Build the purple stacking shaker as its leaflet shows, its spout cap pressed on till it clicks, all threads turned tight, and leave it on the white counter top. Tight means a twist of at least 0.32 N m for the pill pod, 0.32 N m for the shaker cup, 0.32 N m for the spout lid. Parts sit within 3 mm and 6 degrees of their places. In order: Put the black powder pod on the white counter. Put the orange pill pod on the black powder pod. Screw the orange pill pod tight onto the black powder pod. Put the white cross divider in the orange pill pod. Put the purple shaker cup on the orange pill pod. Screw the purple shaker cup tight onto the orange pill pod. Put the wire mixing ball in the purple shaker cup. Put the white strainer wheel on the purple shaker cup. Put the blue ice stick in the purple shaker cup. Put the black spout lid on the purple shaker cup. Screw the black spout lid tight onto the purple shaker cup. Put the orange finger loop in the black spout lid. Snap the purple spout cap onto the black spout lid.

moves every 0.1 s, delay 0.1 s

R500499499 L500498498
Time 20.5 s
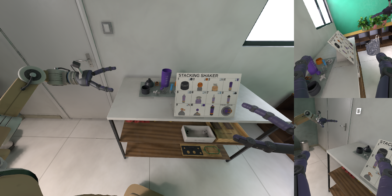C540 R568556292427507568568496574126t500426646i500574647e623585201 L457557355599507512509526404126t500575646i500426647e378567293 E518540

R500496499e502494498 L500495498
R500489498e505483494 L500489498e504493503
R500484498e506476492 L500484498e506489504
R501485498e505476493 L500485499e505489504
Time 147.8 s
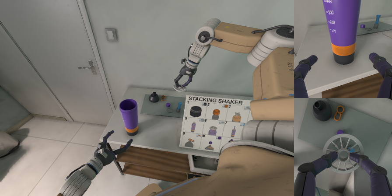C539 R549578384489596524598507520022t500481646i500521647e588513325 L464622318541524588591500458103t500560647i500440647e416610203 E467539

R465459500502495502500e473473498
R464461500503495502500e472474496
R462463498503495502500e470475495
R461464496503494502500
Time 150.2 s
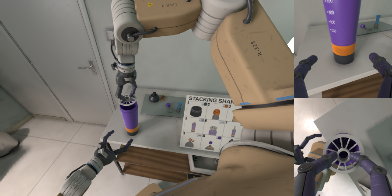C539 R475572340487598512567500574022t500481646i500521647e538495319 L464622318541524588591500458103t500560647i500440647e417610203 E467539

hold
R501499499
hold
R502500500
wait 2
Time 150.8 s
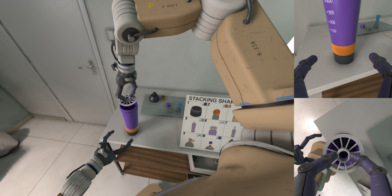C539 R476573341487598512567500574022t500481646i500521647e538496320 L464622318541524588591500458103t500560647i500440647e417610203 E467539

hold
R501501499
R501504499
R501507499
R500509499
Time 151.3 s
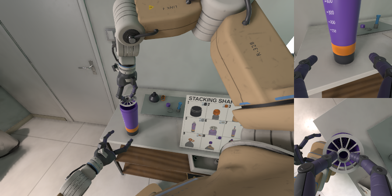C539 R476574341487598512567500574022t500481646i500521647e538497320 L464622318541524588591500458103t500560647i500440647e417610203 E467539

R500509499
R501508499
R501507498
R500505498
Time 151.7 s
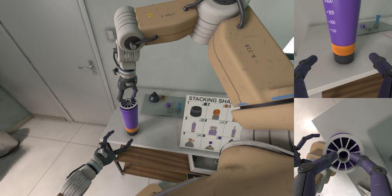C539 R476579341487598512567500574022t500481646i500521647e538499322 L464622318541524588591500458103t500560647i500440647e417610203 E467539

R500502499
R501501499
hold
hold
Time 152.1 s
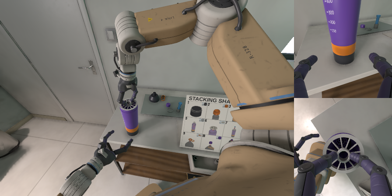C539 R476580341487598512567500574023t500481647i500521646e538499322 L464622318541524588591500458103t500560647i500440647e417610203 E467539

Rt500505499i500493498
Rt500502499i500497499
Rt500499500i500501500
Rt500497500i500503500
Rt500495500i500505500
Rt500490499i500509500
Rt500493499i500510500
Ri500509500
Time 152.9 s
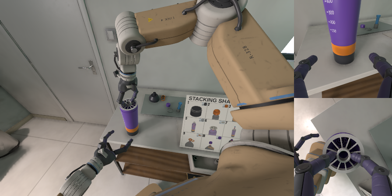C539 R476580341487598512567500574037t500473646i500526646e538499322 L464622318541524588591500458103t500560647i500440647e417610203 E467539

Ri500507500
hold
Ri500502500
Ri500500501
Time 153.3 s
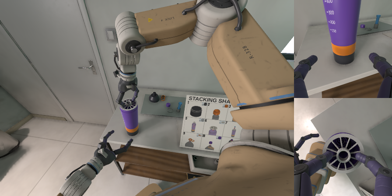C539 R476580341487598512567500574045t500471646i500533647e538499322 L464622318541524588591500458103t500560647i500440647e417610203 E467539

Ri500498501
Ri500496500
Ri500495500
Ri500496500
Ri500497500
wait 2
R500496499
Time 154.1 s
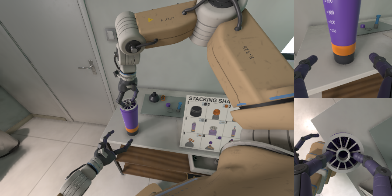C539 R476580341487598512567500574041t500471646i500528647e538499322 L464622318541524588591500458103t500560647i500440647e417610203 E467539

R501492499
R504487500500501500500
R509483503500503500500
R517482507499507501500
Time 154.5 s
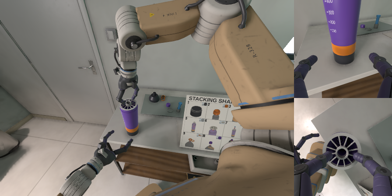C539 R478576342487598512569500573040t500471646i500528647e540497321 L464622318541524588591500457103t500560647i500440647e417610203 E467539

R526483512499510501500
R534488515498512501500
R539494517498514500500
R541500518499515500500
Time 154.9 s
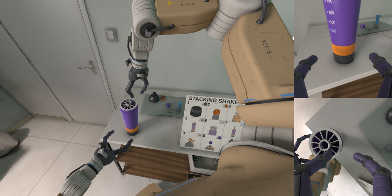C539 R491571348488599512580503559040t500471646i500528647e552496323 L464622318541524588590500457103t500560647i500440647e417610203 E467539

R542505518499514500500
R542509518499513499500
R541512518500512499500
R540514518500511499500e525510503
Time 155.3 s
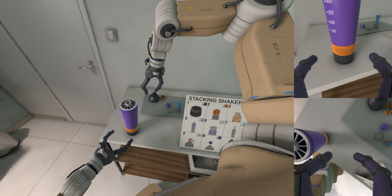C539 R510575357490599513591504542040t500471646i500528647e566500326 L464622318541524588590500457103t500560647i500440647e417610203 E467539

R539516517500510499500e523510502
R539518517501510499500
R540519518501509499500
R541519519501508499500
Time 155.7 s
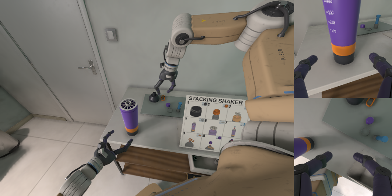C539 R527583365493599514596503528040t500471646i500528647e577506326 L464622318541524588591500457103t500560647i500440647e417610203 E467539

R541520519501508498500
R541521519502508498500
R541520519502507499500
R539519519502507499500
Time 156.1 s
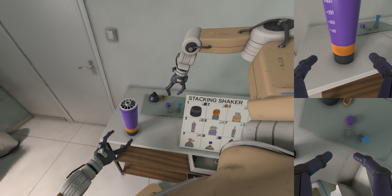C539 R546593374496599516599502517040t500471646i500528647e586514326 L464622318541524588591500457103t500560647i500440647e416610203 E467539

R536520518502506499500
R529519514501504499500
R522516510501503499500e505516503
R512511505502502499500e504514503
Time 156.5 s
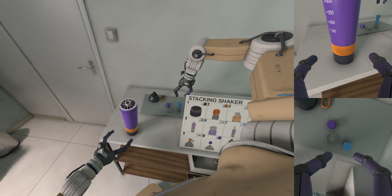C539 R559602381498599516600501509040t500471646i500528647e590521327 L464622318541524588591500458103t500560647i500440647e416610203 E467539

R504505501e501508502
Re499504502
R500499498
hold
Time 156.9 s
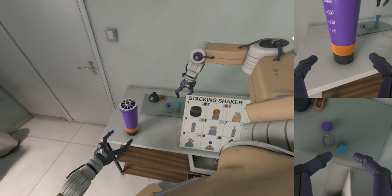C539 R561604382499598518600500509040t500471646i500528647e592523327 L464622318541524588591500458103t500560647i500440647e416610203 E467539

hold
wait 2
R498497498
hold
R498497498
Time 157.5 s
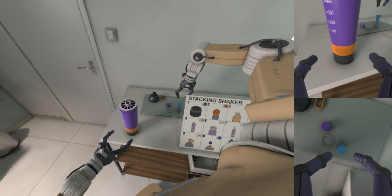C539 R560604382499598518600500509040t500471646i500528647e591523327 L464622318541524588591500458103t500560647i500440647e416610203 E467539

R499498498
hold
hold
R500501498
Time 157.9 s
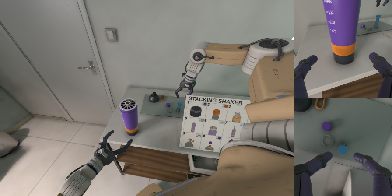C539 R560604382499598518600500509040t500471646i500528647e591523327 L464622318541524588591500458103t500560647i500440647e416610203 E467539

R499505498
R499513498500501500500
R499522498
R499525498500500500500e498517505
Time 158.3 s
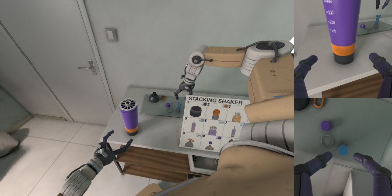C539 R560611382499598518600500508040t500471646i500528647e591526328 L464622318541524588591500458103t500560647i500440647e416610203 E467539

R499522498e499517504
R500516498e501514502
R500508498
R500503498
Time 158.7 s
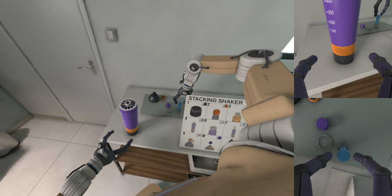C539 R560619382499598517600500508040t500471646i500528647e591532329 L464622318541524588591500458103t500560647i500440647e416610202 E467539

hold
hold
Rt500506500i500493500
Rt500511500i500488500
Rt500511500i500488500
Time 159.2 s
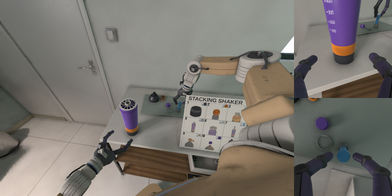C539 R560619382499598518600500508029t500477646i500523647e591532329 L464622318541524588591500458103t500560647i500440647e416610203 E467539

Rt500505500i500496499
Rt500502499i500494498
Rt500505498i500490496
hold
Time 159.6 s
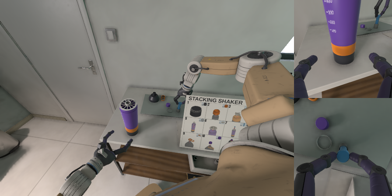C539 R560619382499598518600500508022t500480646i500519646e591532329 L464622318541524588591500458103t500560647i500440647e416610203 E467539

R500496498t500506498i500490497
R500492498
R499485499i500491497
R499478499
